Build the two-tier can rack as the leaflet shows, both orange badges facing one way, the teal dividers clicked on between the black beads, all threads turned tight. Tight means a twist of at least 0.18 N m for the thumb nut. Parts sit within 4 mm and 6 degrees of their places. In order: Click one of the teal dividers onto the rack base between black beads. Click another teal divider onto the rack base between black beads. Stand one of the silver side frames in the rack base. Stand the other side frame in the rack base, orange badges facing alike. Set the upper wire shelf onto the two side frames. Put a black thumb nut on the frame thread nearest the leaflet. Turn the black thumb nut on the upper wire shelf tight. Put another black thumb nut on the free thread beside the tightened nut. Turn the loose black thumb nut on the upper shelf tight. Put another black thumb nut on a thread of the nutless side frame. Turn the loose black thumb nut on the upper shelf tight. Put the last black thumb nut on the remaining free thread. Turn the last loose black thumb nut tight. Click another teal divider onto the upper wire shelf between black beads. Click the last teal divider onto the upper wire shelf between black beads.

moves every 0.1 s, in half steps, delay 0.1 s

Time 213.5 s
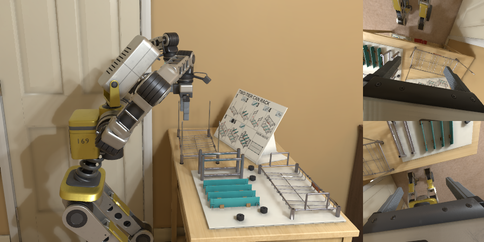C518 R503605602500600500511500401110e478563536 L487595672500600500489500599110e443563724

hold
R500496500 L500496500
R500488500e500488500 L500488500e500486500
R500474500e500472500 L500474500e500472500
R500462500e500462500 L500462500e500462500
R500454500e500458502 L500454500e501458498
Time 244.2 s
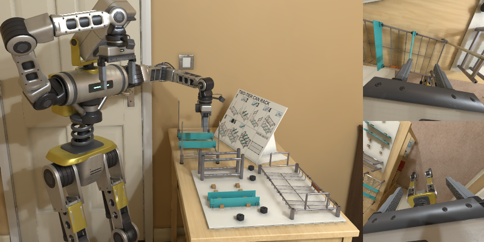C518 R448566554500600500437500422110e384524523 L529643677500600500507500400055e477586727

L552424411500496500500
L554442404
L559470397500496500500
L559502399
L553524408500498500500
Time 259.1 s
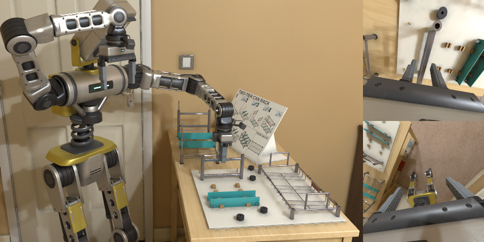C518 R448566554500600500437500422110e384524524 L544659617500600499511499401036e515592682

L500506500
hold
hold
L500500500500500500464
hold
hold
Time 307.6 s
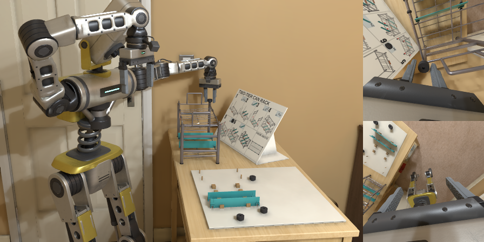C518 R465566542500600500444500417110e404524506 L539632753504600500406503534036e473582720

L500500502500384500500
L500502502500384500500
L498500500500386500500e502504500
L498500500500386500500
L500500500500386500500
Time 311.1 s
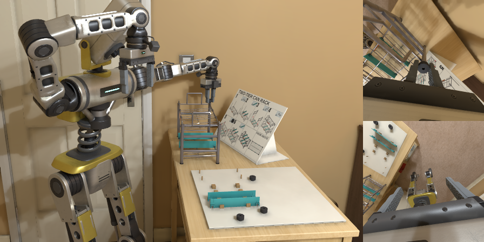C518 R465566542500600500444500417110e404524506 L538632752498600498585503552026e477585718

L499500502500618502500
L499500502500618502500e494496500
L499500502500618500500
L499500502500618502500
L499500502502618501500e490502502
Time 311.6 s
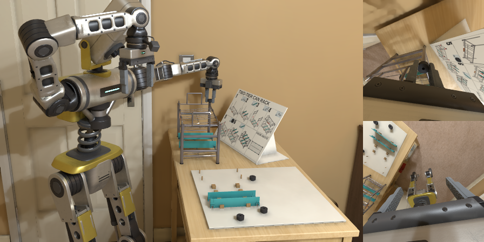C518 R465566542500600500444500417110e404524506 L538632752497600501584503446026e476584718

L499500502502618500500
L499502502502618500500
L499502502502618500500e491500504
L499502504502618501500
L499502504502618500500
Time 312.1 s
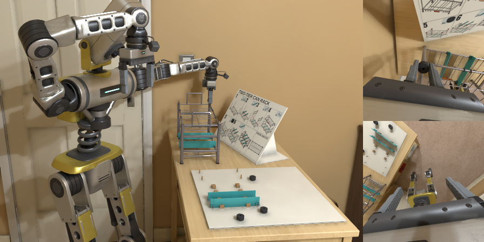C518 R465566542500600500444500417110e404524506 L539632752500600503489503401026e474584719

L499502502502618500500e493500504
L500500502502618500500
L500500502502618500500
L500500502501618498500e499498502
L500500502501618498500
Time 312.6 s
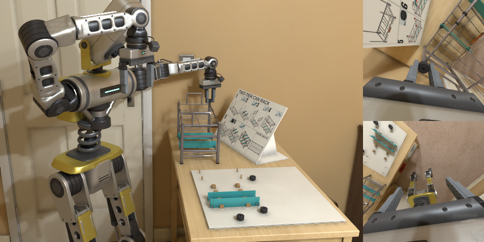C518 R465566542500600500444500417110e404524506 L539632752502600502406503466026e473583720

L500500502500618498500e504504499
L500500502500610498500
L500500502500568498500
L500500502500524498500
hold
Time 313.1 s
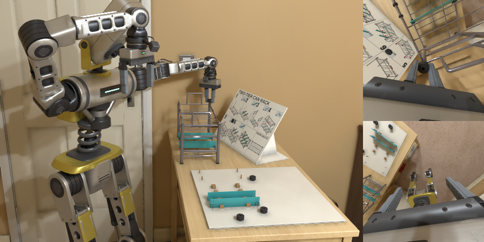C518 R465566542500600500444500417110e404524506 L538632752503600499418503557026e473583719

hold
L500500502500496498511
L500500502500486498500
L500500502500448498500
L502500500500408500500e498502500
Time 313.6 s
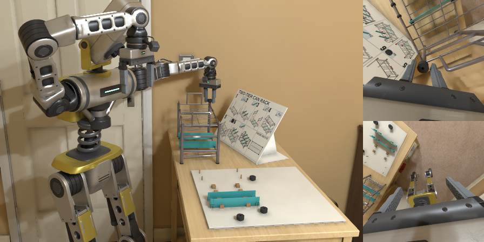C518 R465566542500600500444500417110e404524506 L538632753503600499417503556037e473583720

L500500500500388500500
L500500500500384500500e498504500
L500500502500384500500
L502500500500386500500e506504499
L500500500500386500500
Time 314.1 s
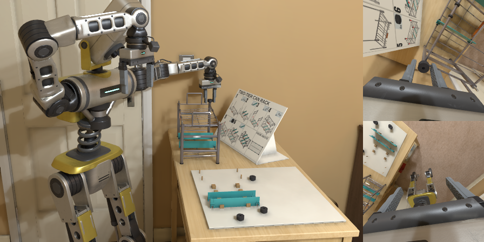C518 R465566542500600500444500417110e404524506 L539632753503600502408503461037e473583720

L498500500500386498500
L498500500500384500500e503504497
L498500500500384500500
L500500500500386500500e512506497
L500500500500386500500
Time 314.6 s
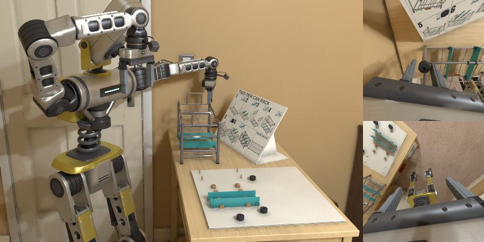C518 R465566542500600500444500417110e404524506 L538632753500600503491503400037e474583719

L500500500500384500500
L500500498500384500500e505502497
L500500498500384500500
L500500498500384500500
L500500500500384502500e509504496
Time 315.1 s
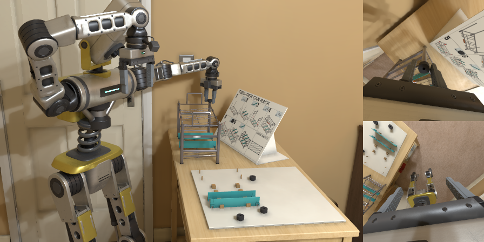C518 R465566542500600500444500417110e404524506 L538632753497600501584503446037e476584718

L500500500500386500500
L500500498500386500500
L500500500500386500500e502506500
L502500500500386500500
L502500500500384500500e498512499
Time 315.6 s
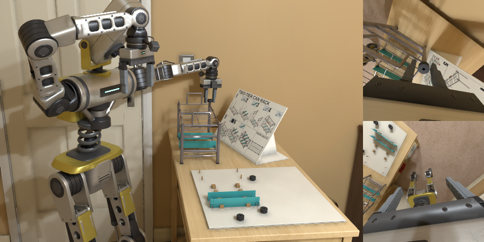C518 R465566542500600500444500417110e404524506 L538632753498600498587503549037e477585718

L500500500500384500500
L500500500500392500500
L500500500500434500500
L500500500500476500500
L500500500
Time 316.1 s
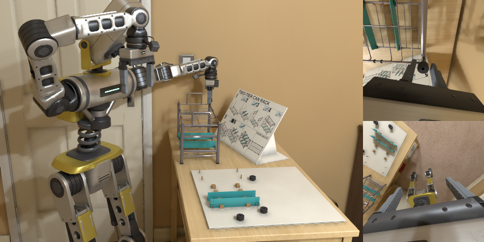C518 R465566542500600500444500417110e404524506 L538632752500600497512503599037e476587718

hold
L500500500500502500463
L500500500500504500500
L500500500500512500500
L500500500500550500500
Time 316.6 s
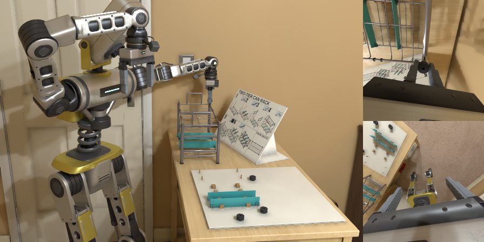C518 R465566542500600500444500417110e404524506 L538632752500600497511503599026e476587718

L500500500500590500500e508500498
L500500500500612500500
L498500500500618500500
L498500500500618500500
L498500500500612500500e500500500
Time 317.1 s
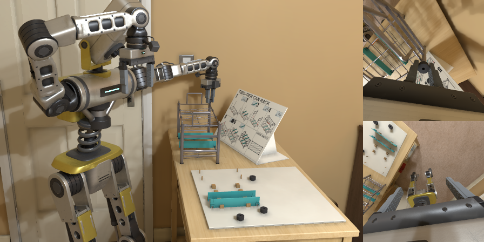C518 R465566542500600500444500417110e404524506 L538632752498600498579503561026e477585718

L498500500500584502500
L498500500500556502500
L498500500499542502500
L498500500499538502500
L498500500500538502500
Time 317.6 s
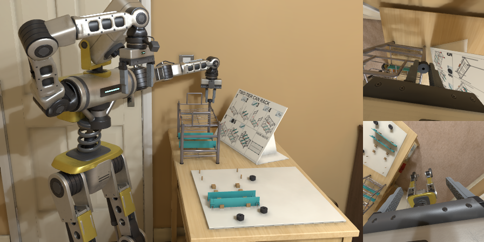C518 R465566542500600500444500417110e404524506 L538632753497600500600503493026e477585718

L498500500500544502500
L498500500500572502500e498500500
L498500500500596502500
L498500500500582502500
L499500502500556502500
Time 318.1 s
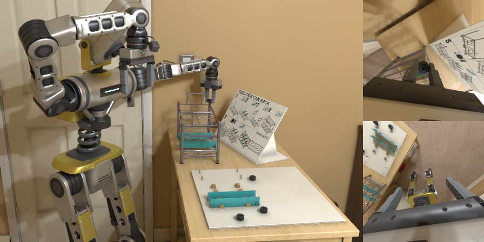C518 R465566542500600500444500417110e404524506 L538632753497600501579503439026e476584718

L499500502500542502500
L499500502500538502500e500506498
L499500502500538502500
L499500502500544500500
L499500502502572500500
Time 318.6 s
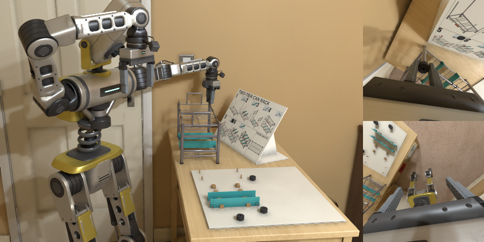C518 R465566542500600500444500417110e404524506 L538632753498600502545503411026e476584719

L499502502502600500500
L499502502502614501500e490502502
L499502502502618501500
L499502502502618500500
L499502502502612500500e495498503
